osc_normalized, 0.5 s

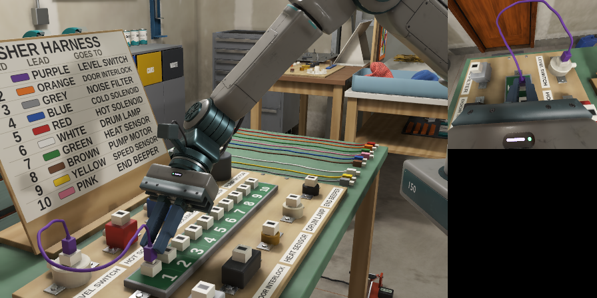R 717 227 68, 41 66 -63, 85 -53 0, 13. Base. Camera 672 871 417, -9 -95 -30, -100 9 0

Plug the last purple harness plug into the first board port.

[0.007, 0.019, -0.078, -0.015, 0.007, 0.001, 1.00, 0.000, 0.000, 0.000]
